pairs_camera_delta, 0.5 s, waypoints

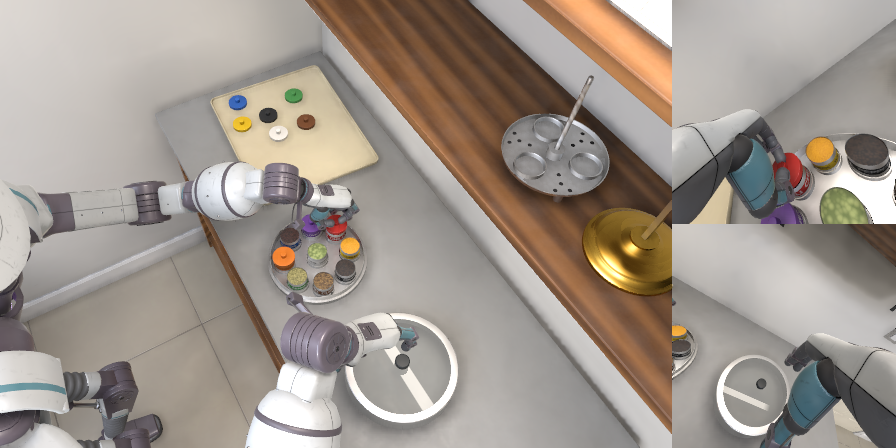R 66 249 1127, 0 54 84, 92 -34 21, 119, tips 21 -14 152, 30 130 154, 6 130 155. L 2 -5 1538, 7 52 85, -92 37 -15, 2, tips 24 -41 133, 27 -70 135, 9 -55 79. Base. Camera 1353, 0 -54 -84

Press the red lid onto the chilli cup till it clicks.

R: position x=+0 y=+0 z=+0 | L: position x=-1 y=+12 z=+19 grip=-2 thumb thumb_x=+1 thumb_y=-7 thumb_z=-2 index index_x=+1 index_y=+6 index_z=-3 middle middle_x=+0 middle_y=+0 middle_z=+0 | base forward=+0 left=+0 turn_left=+0.0
